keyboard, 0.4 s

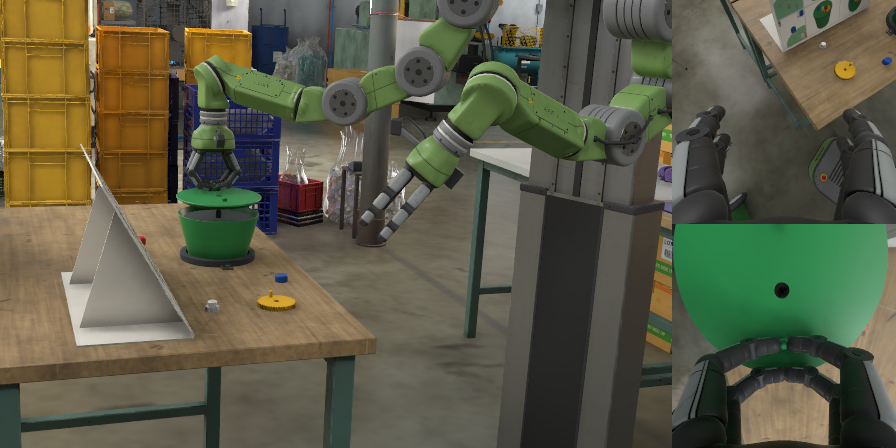R -255 435 2085, 0 100 -2, -94 0 -34, 4, tips 18 -10 130, 18 10 130, -18 6 129, -18 -6 129. L 94 333 1451, -57 81 11, 24 4 97, 126, tips 18 74 147, 18 -74 147, -18 -74 147, -18 74 147. Base. Camera 572, 1 23 97, 100 -5 0

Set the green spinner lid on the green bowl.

R> f9 w2 k1 e1 x4
